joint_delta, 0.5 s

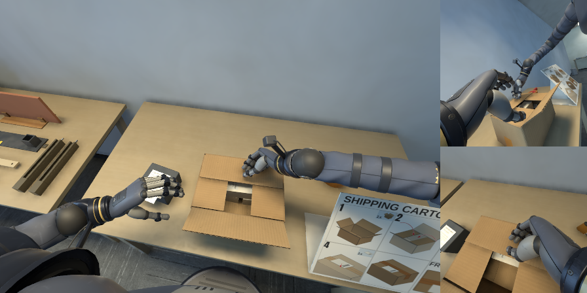R joints 73 38 -106 109 -138 36 -74, 467 -1 168, -24 59 -77, 97 7 -25, 14, tips 15 32 124, 21 61 125, 4 61 125, -13 61 122, -28 64 109. L joints -50 59 4 126 -14 38 67, 282 173 245, 23 -79 -56, -51 40 -76, 71, tips 15 -4 125, 21 -90 125, 4 -89 125, -13 -89 122, -28 -91 108. Torso joints 790. Base. Head 12 53. Camera 122 15 734, 59 12 -79, 20 -98 0

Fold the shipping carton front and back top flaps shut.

R499499499497501498499501t500500500m500500500r499504501l501500500 L581406365424464513445486t500496500i500504500m500503500r500504500l500504500
